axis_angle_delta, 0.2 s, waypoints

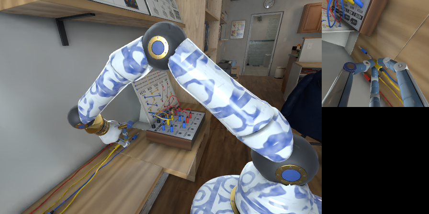R 580 -19 72, 8 -65 -75, -8 75 -66, 10, tips 0 -11 145, 13 6 146, -13 5 146. Base. Camera 120 356 459, 53 -76 -39, -83 -56 -4

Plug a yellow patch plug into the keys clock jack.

position: -2.4 -0.9 3.8; rotation: 0.96 0.00 -0.27 22.6; gripper: 0.0; thumb: 0.0 0.0 0.0; index: -0.4 0.0 -0.2; middle: 0.5 0.0 -0.2
base: 0.0 0.0 0.0
